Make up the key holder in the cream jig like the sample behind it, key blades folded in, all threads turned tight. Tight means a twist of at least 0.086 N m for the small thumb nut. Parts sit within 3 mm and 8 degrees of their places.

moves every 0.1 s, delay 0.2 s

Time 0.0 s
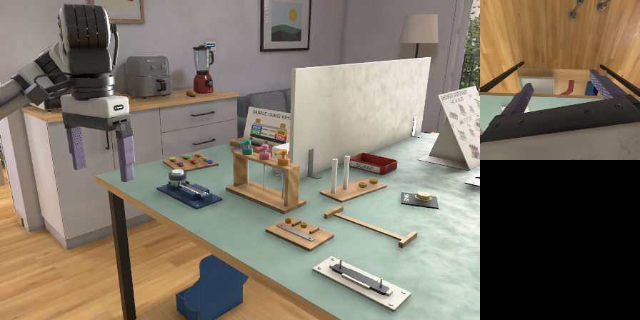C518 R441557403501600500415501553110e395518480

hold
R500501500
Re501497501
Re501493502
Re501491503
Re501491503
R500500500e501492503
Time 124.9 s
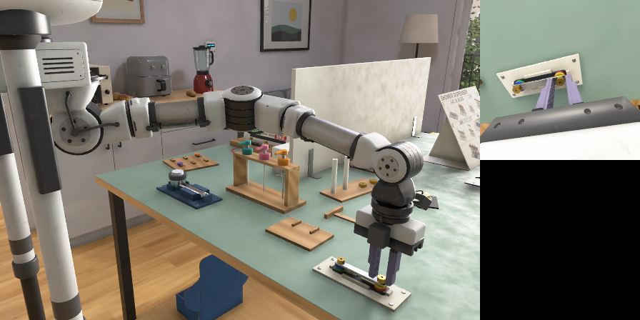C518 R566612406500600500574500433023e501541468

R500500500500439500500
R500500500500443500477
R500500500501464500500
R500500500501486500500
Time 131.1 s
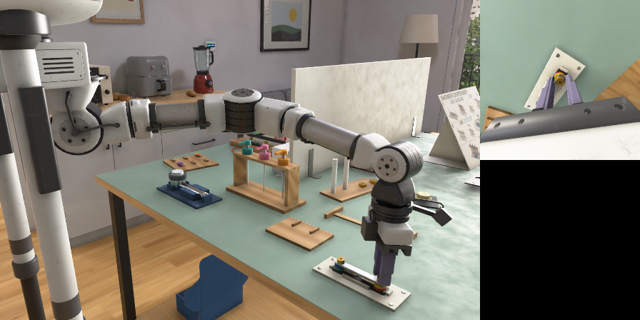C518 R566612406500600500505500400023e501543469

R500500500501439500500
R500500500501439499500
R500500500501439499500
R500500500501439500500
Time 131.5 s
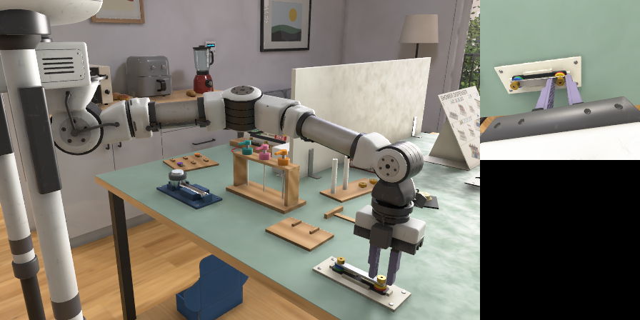C518 R566612407500600500582500442023e501541468

R500500500501439500500
R500500500501443500477
R500500500500463500500
R500500500
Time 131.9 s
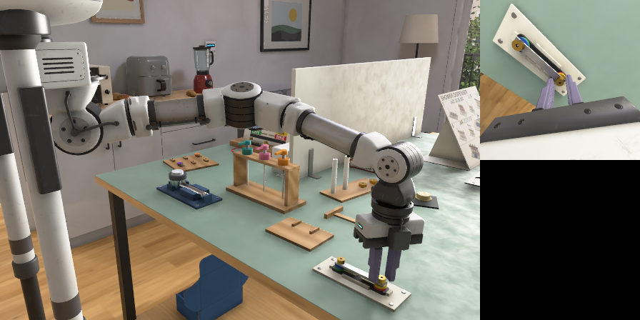C518 R566612406500600500596500527023e501539467

R500500501500498500500
hold
hold
R500500500500525500500
R500500500499550500500
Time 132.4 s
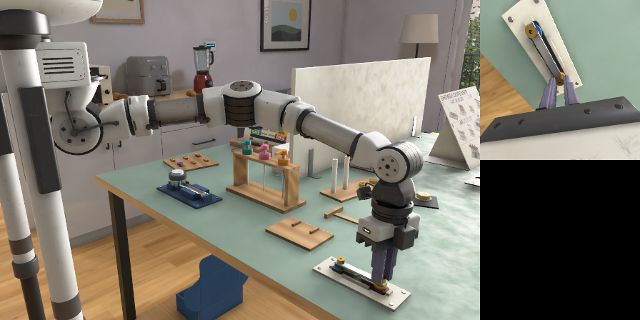C518 R566612406500600500588500547015e501539467

R500500500499560500500
R500500500499561500500
R500500500499561500500
R500500500499561500500
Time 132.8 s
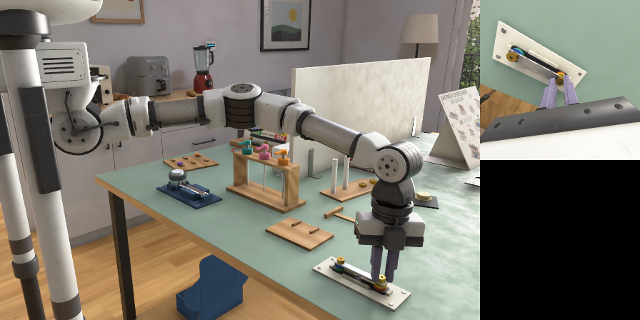C518 R566612406500600500598500481015e501540468

R500500500499561500500
R500500500499562500500
R500500500499562500500
R500500500499561500500
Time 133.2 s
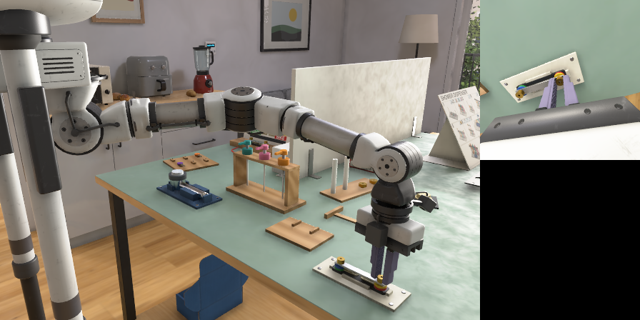C518 R566612407500600500547500412015e501542468

R499500500500561500500
R499500500500561500500
R500500500499561501500
R500500500499561501500
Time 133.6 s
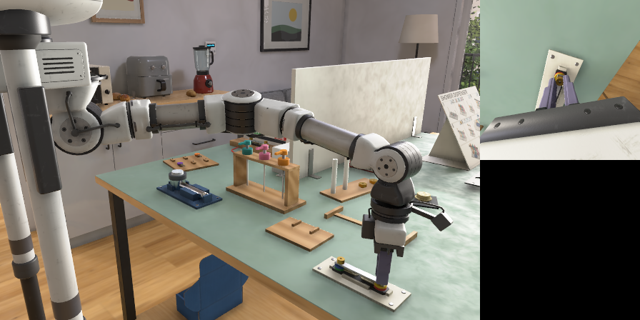C518 R566612406501600500460500408015e501543469

R500500500499561501500
R500500500500562500500
R500500500499562500500
R500500500499561501500
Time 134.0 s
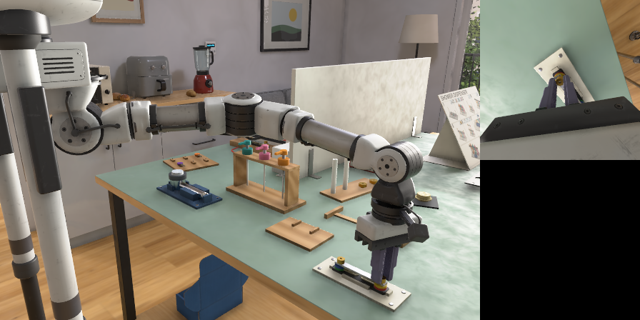C518 R566612407500600500404500474015e501545469

R499500500499561501500
R499500500500561500500
R499500500500561500500
R500500500500561501500
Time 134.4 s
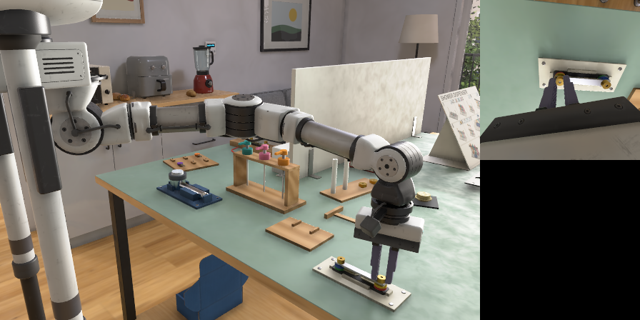C518 R566612407500600500419500559015e501546469

R500500500500562501500
R500500500499562501500
R500500500499561501500
R500499500499557500510
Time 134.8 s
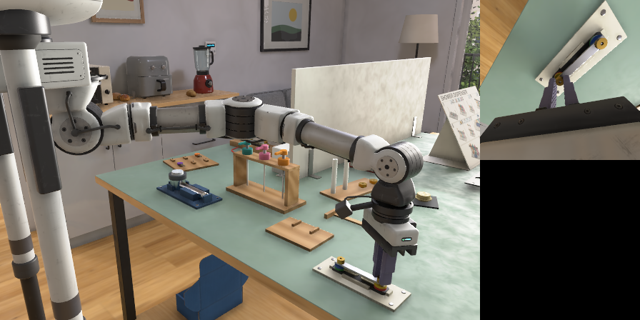C518 R566612406500600500496500600015e501547469

R500499500500537500508
R500500500500514500500
R500500500
hold
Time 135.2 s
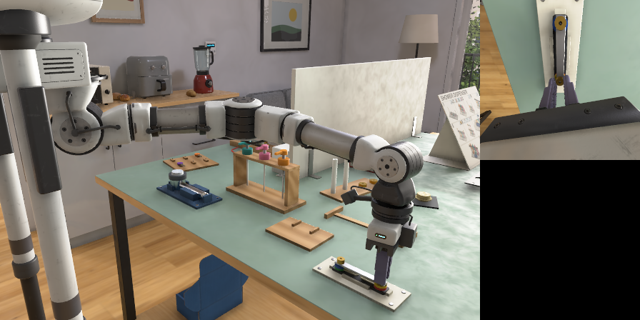C518 R566612406500600500558500581014e501547469

hold
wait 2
R500500500500475500500
R500500500501450500500
R500500500501439500500
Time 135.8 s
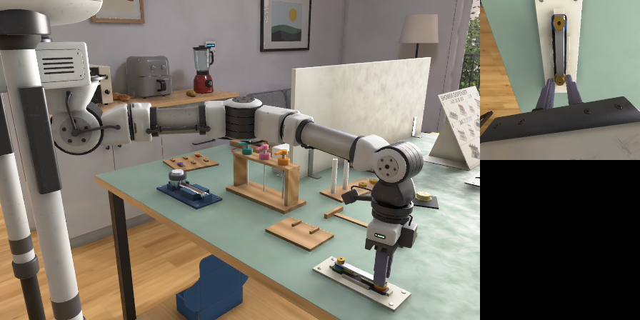C518 R566612406500600500558500581022e501547469

R500500500501439499500
R500500500501439499500
R500500500501439500500
R500500500500438500500
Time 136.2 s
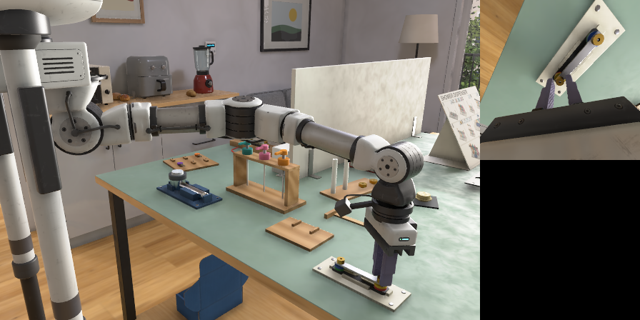C518 R566612406500600500482500598023e501547469

R500500500500438500500
R500500500501439500500
R500500500501439500500
R499500500501439499500
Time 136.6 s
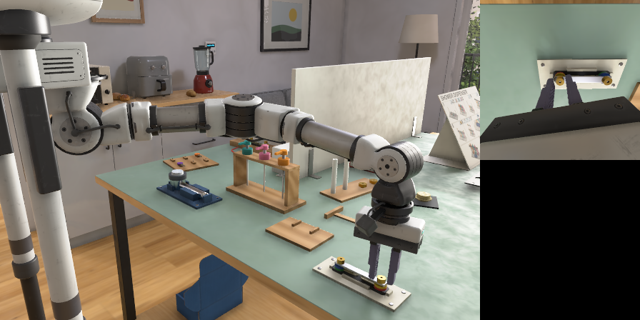C518 R566612406500600500412500547023e501546469

R500500500501438499500
R500500500501438500500
R500500500501439500500
R500500500501439500500
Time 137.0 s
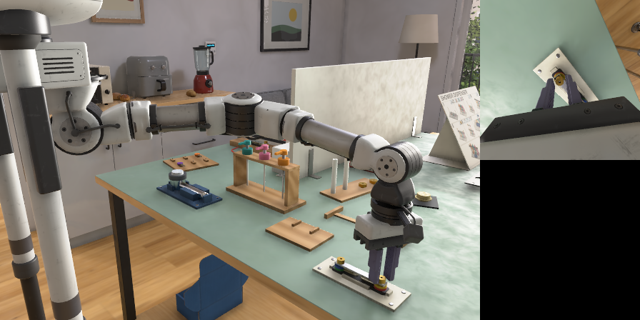C518 R566612406500600500408500461023e501545469

R500500499500439499500
R500500500501438499500
R500500501501438500500
R500500500501439500500
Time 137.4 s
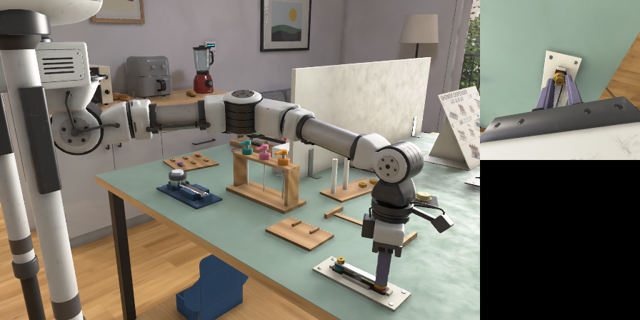C518 R566612406500600500473500404023e501543469

R500500500501443500477
R500500499500464500500
R500500500500486500500
hold
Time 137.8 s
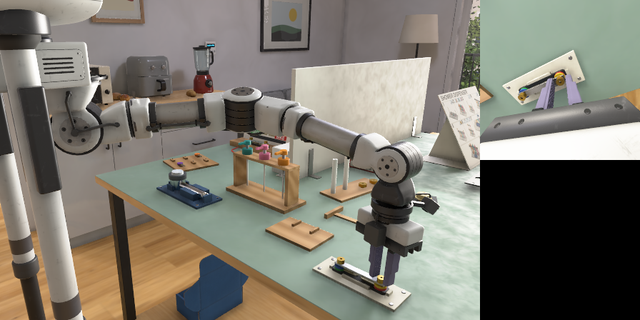C518 R566612406500600500557500418023e501542468

R500500500
hold
hold
hold
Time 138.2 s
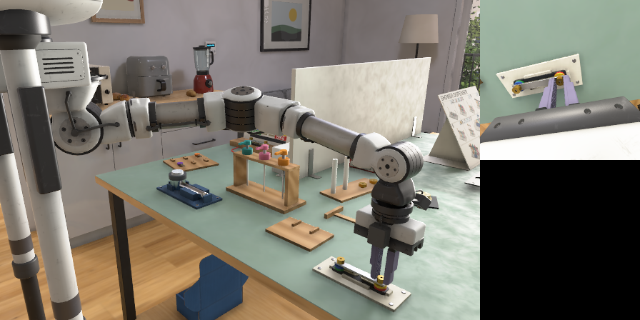C518 R566612406500600500567500426015e501542468

R500500500500522500500
R500500500499545500500
R500500500499554500500
R500500500499555500500
R500500500499555500500
